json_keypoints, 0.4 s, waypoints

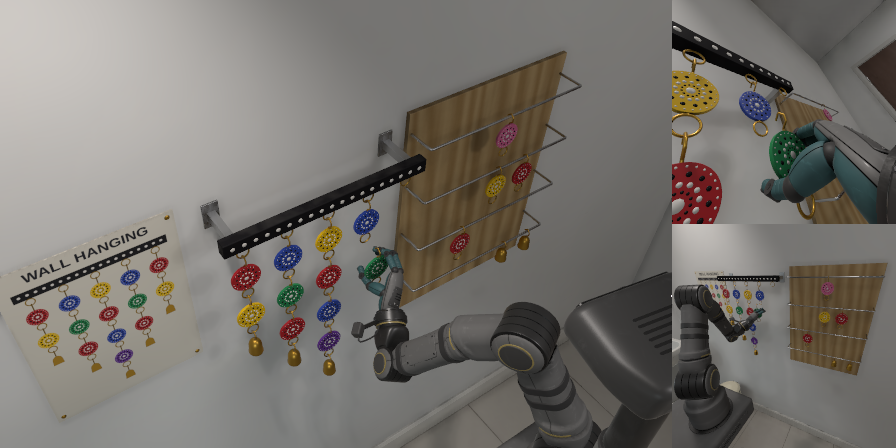R 543 76 1166, 100 0 -1, 0 -77 64, 35, tips 13 14 104, 18 64 105, 3 61 105. Base. Camera -203 653 2167, 60 -40 -69, -55 -84 1
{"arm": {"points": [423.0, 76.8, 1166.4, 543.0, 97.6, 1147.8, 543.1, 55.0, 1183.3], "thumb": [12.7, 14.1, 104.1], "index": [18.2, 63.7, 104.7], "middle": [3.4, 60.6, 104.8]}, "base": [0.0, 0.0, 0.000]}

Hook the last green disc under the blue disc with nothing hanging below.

{"arm": {"points": [459.5, 79.9, 1167.0, 579.4, 94.5, 1152.4, 579.5, 63.1, 1177.9], "thumb": [12.9, 17.1, 104.1], "index": [18.1, 61.3, 104.6], "middle": [3.4, 60.4, 104.8]}, "base": [0.1, 0.0, 0.000]}
